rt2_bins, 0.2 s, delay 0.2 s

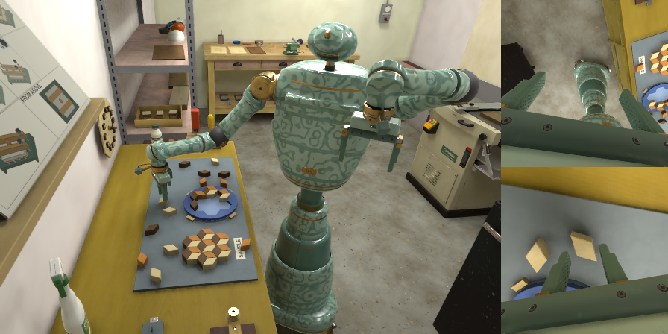R 335 -569 61, 0 0 -100, -60 -80 0, 43. L 481 200 502, 0 0 -100, 0 -100 0, 110. Base. Camera 1299 205 935, -80 -31 -52, -39 92 4

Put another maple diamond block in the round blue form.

0 128 128 125 128 128 128 155 128 128 128 128 128 128 0 128 128 128
